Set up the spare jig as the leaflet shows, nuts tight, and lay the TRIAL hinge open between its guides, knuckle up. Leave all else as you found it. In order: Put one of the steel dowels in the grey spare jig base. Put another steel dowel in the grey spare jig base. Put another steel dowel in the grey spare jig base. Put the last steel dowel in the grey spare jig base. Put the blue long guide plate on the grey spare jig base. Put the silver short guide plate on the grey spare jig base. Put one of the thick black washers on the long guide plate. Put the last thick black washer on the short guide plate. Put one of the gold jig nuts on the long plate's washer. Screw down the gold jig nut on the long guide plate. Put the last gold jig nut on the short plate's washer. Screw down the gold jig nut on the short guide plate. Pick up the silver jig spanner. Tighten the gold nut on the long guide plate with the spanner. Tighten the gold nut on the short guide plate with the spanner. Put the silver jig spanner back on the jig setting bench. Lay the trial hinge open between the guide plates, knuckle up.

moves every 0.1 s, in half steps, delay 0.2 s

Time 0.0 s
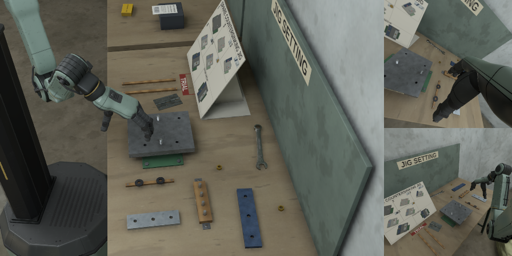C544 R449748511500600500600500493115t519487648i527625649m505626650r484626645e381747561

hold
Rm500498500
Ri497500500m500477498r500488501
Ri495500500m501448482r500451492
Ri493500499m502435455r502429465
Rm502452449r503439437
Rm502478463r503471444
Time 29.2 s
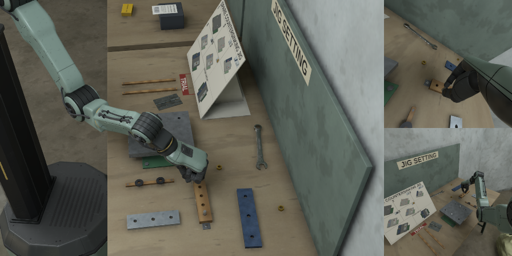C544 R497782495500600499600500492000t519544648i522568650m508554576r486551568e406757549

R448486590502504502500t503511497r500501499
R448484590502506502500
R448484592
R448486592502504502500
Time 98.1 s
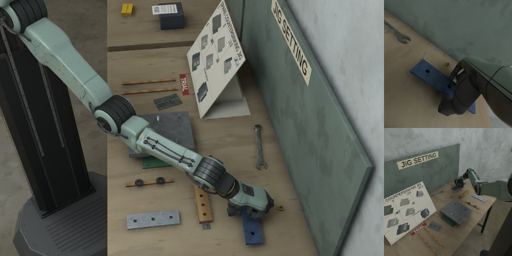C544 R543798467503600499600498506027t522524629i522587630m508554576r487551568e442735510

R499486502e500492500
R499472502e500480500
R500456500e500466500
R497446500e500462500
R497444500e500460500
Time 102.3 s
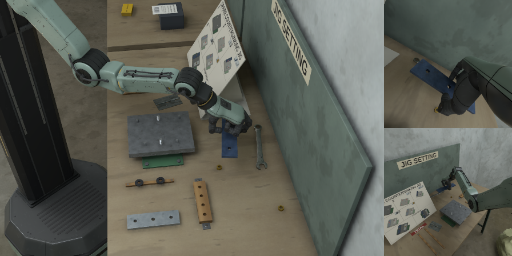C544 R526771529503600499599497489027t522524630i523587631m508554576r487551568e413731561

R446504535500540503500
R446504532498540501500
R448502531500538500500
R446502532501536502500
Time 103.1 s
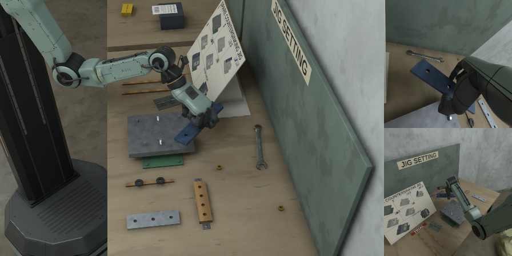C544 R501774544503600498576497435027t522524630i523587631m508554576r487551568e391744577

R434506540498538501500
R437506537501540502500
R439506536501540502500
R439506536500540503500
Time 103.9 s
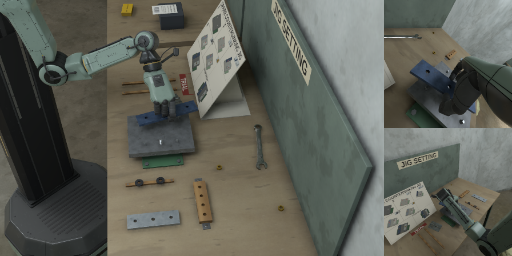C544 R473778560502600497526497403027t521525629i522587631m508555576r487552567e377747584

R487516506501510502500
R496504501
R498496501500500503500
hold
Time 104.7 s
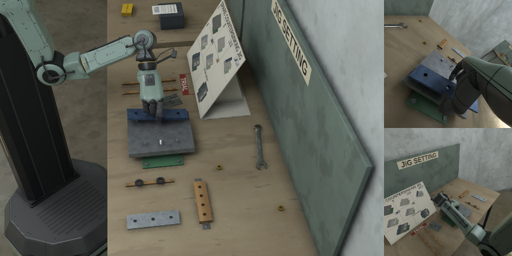C544 R467782564501600497513497401027t521525630i522587632m508555576r487552567e376747584

R500494500504500492500
R499494498503502485500
R497494500504502483500
R498494501504502486500
R497498500
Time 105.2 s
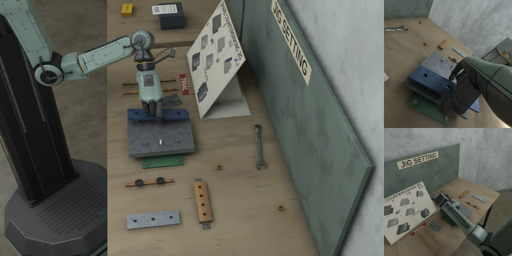C544 R468782564508600499512498401027t521525630i522587632m508555576r487552567e372748584

R498504501500500497500
R500508500
R499506498t502516494
R497504500
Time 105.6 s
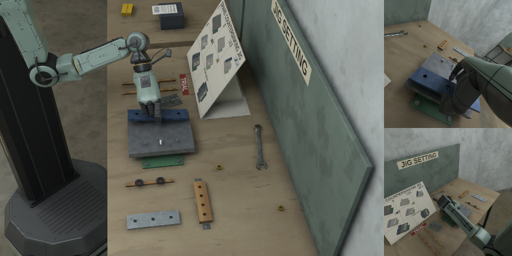C544 R468784564513599500512499401027t521525630i522587632m508555576r487552567e369748583

R498506501
R498506501
R498506501
R498494501
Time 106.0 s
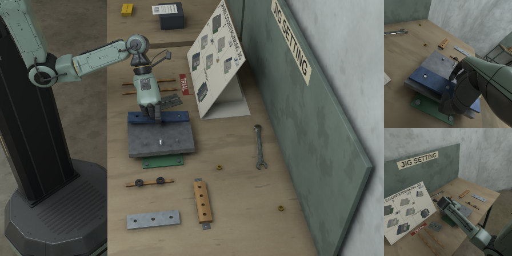C544 R468786564513599500512499401027t522525629i522587632m508555576r487552567e369748583

hold
R502496499
hold
hold
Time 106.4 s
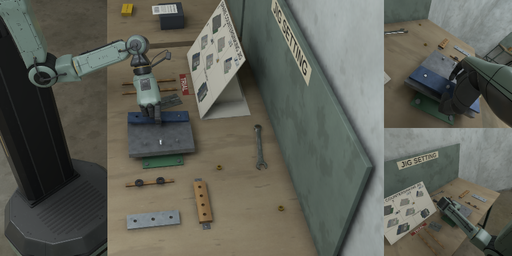C544 R468786564513599500512499401027t522525629i522587632m508555576r487552567e369748583

hold
hold
hold
R499500498
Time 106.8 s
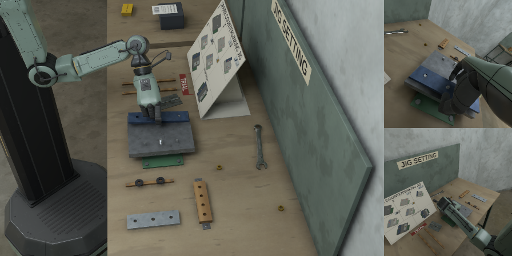C544 R468786564513599500512499401027t522525629i522587632m508555576r487552567e369748583

R499504498
R499508498
R500494500
hold
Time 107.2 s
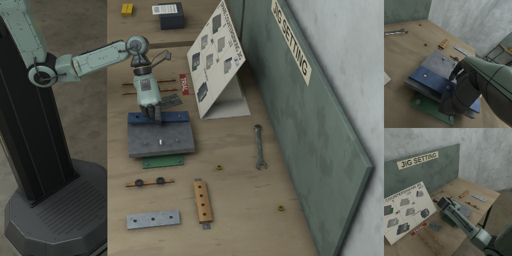C544 R468786564514599500512499401027t522525629i522587631m508555576r487552567e369748583

R500496500
hold
hold
hold
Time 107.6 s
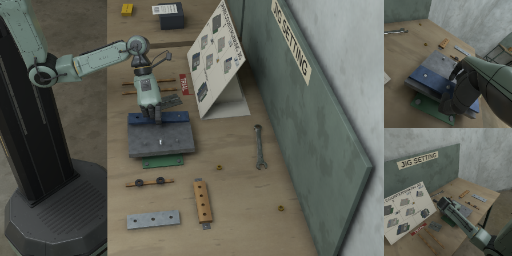C544 R468786564513599500512499401027t522525629i522587632m508555576r487552567e369748583

hold
hold
R500496500
hold
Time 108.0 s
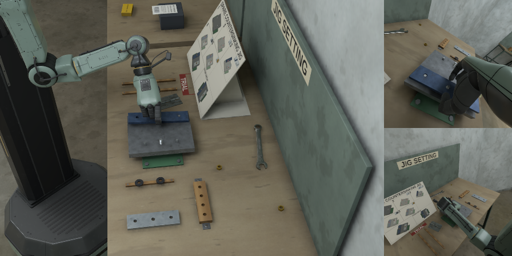C544 R468786564513599500512499401027t522525629i522587632m508555576r487552567e369748583

R498498501
R500500500
hold
hold
R498496501
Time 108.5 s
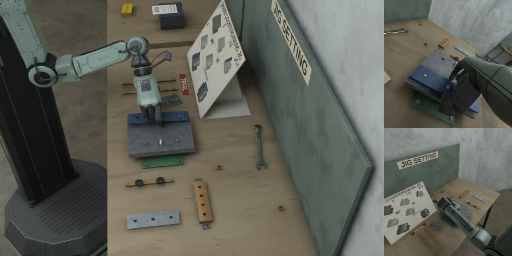C544 R468787564513599500512499401027t522525629i522587632m508555576r487552567e369748583

R498498501
R500500500i503484493
hold
hold
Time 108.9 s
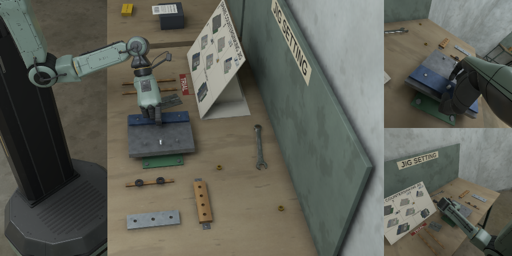C544 R468787564513599500512499401027t522525629i522588632m508555576r487552567e369748583

R500496500
R500498500
hold
hold
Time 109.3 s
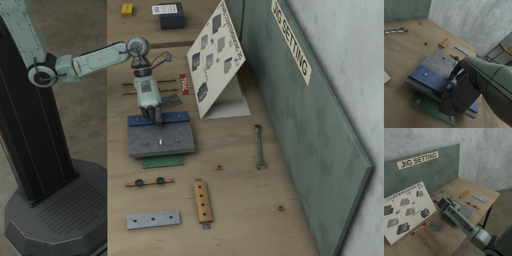C544 R468788564513599500512499401027t522525629i523587632m508555576r487552567e369748583

hold
R498496501
R501494502
R500494500
R500492497
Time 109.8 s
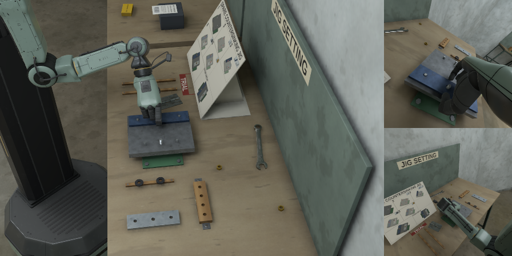C544 R468788564513599500512499401027t522525629i523588632m508555576r487552567e369748583

R499502498t501508499i501493499
R497502500t499488505i498505506m500498507r500498506
R500498500t499490505i498503506m500498514r500496513
Rt499493503i499500504r500497512
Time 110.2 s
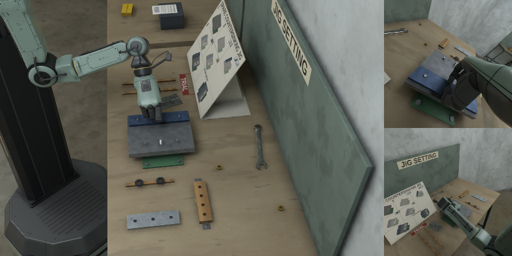C544 R468787564513599500512499401002t523541625i525571627m508554577r487551568e369748583

Rt500501501
Rt500504500i501495500
Rt500505500i501495500
Rt500505500i501495500
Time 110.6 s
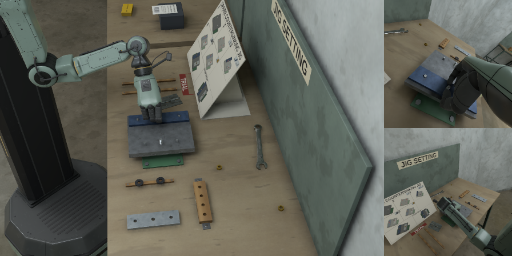C544 R468787564513599500512499401009t522534629i524572631m508552589r487548580e369748583

Rt500504500i500495500
Rt500503500i500499500
Rt500504500i500500499
Rt500505500
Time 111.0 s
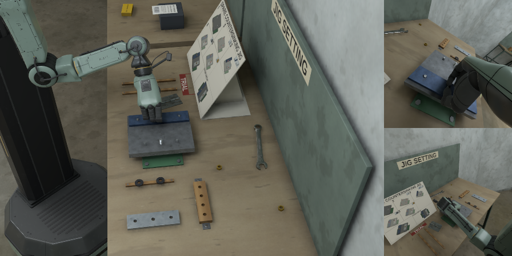C544 R468787563513599500512499401001t522540629i524567632m508552589r487548580e369748583

Rt500505500
Rt500505500
R500498500t500501500
R500484497
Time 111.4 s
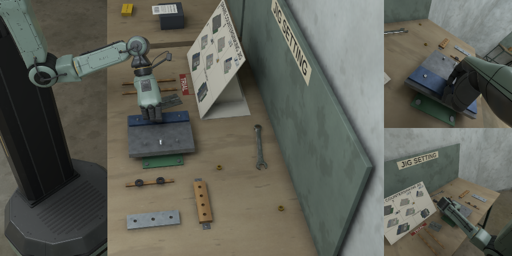C544 R468787564513599500512499401000t522544629i525568631m508553589r487548580e369748583

R499464493i500499500
R500462469t500499499i500501500
R501474436500500503500
R502486412t500495500i499504500
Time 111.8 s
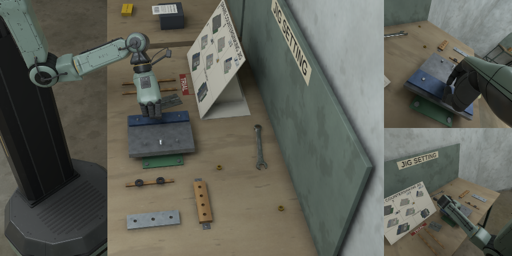C544 R468782562513599500512499401000t522544629i525568631m508553589r487548580e370748583

R504494402498500504500t500499500i500501500
R503500401t500496500i499504500
R500502401497500503500t500499500i500501500
R500502401497500503500t500496500i499504500
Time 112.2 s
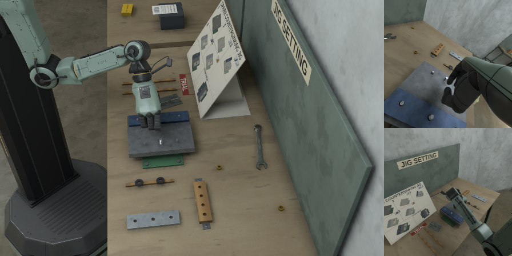C544 R469779540510599501512499401001t522541629i524571631m508553589r487549580e373748580

R503502401497500503500t500499500i500501500
R501506399497500505500t500496500i499503500
R501508399t500493501i499506500
R503510401497500503500t500490502i499509500
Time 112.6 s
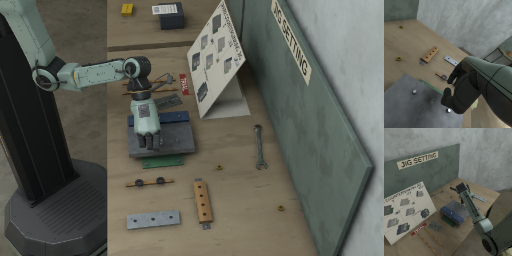C544 R469780520508600500512499401005t522539629i524573631m508553589r487549580e377747577

R501512402497500503500t500491501i499511500
R501514402497500503500t500491500i499511500
R503516401497500503500t498490504i498510504
R503518401495500504500t499493503
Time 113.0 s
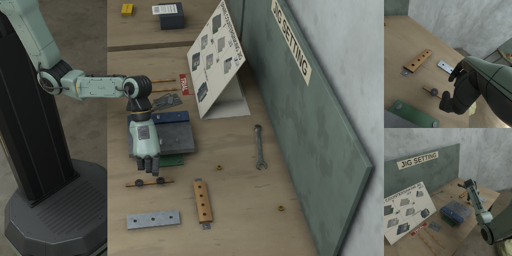C544 R469783495505600500513499401022t522528630i523586631m508553589r487549580e385744567

R501520402
R501518405497500503500
R503516411497500503500t500499500
R503520432497500503500
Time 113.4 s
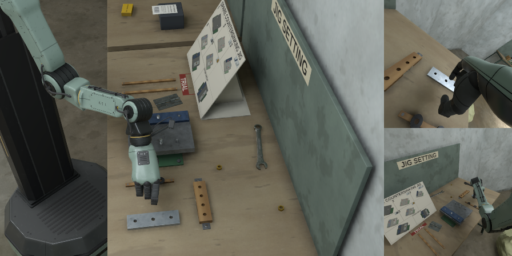C544 R469786476502600499513498401032t521521633i521592635m508553589r487549580e390741559

R500524463
R501518486
hold
hold
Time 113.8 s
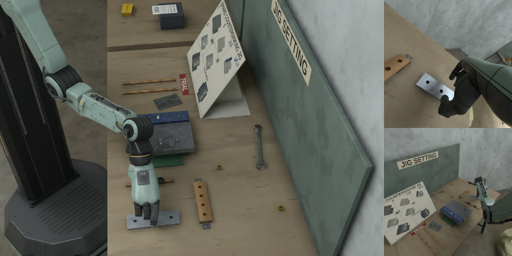C544 R469791463500600498513498401033t521520633i521592635m508553589r487549580e396737550

R498502501
hold
R500500500
hold
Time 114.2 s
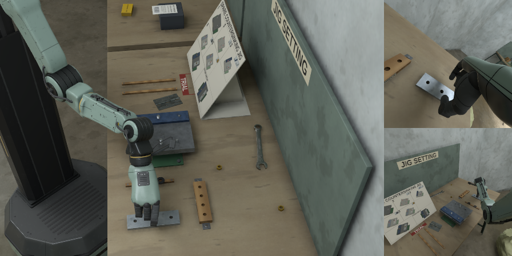C544 R469791463500600497513497401033t521520633i521592635m508553589r487549580e395737551

R503500500
hold
hold
hold
R498516501
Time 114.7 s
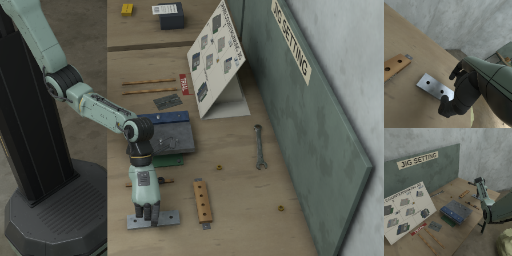C544 R469791463500600497513497401033t521520633i521592635m508553589r487549580e396737550

R498534501
R498540501
R498536501
R498530501
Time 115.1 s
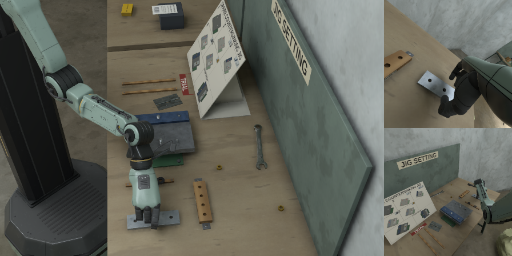C544 R469796463500600497513497401033t521520633i521592635m508553589r487549580e396737551

R500520500
R500512500
R500512500t501502498i501499497
R500514500t501503500i500498500r500500499
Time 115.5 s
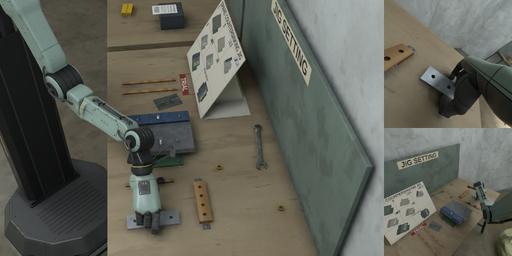C544 R469801463500600497513497401033t520520632i521592635m508553589r487549580e396736550

R499516498t501506499i501495499m500500497r500500497
R499514498t501510498i501490498m500500496r500500496
Rt502514497i502487496
R498514501m500500496r500500497
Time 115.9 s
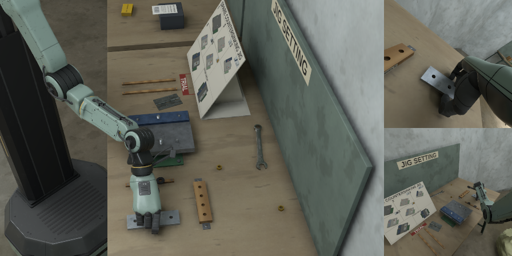C544 R469802463501600497513497401028t521523630i522588633m508553587r487549577e396736550

Rt502511498i502490497m500500496r500500497
Ri501491498m500500496r500500497
Rt501510498i501492498m500500496r500501497
Rt501509498i501493498m500500496r500501497
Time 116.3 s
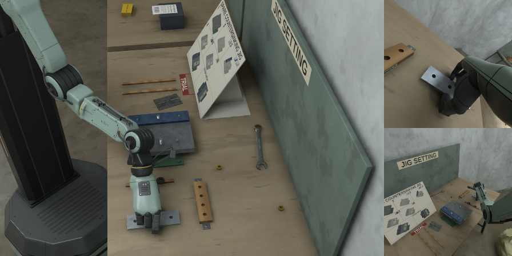C544 R469802463501600497513497401027t521524630i522588632m508553582r487549574e396736550

R498514501r500501497
R498516501t501505499i501496499m500500498
Rt500502500i500498500m500500501r500500501
Rt501503499i500496499m500500511r500499509
Rt501509498i501490497m500500508r500499507
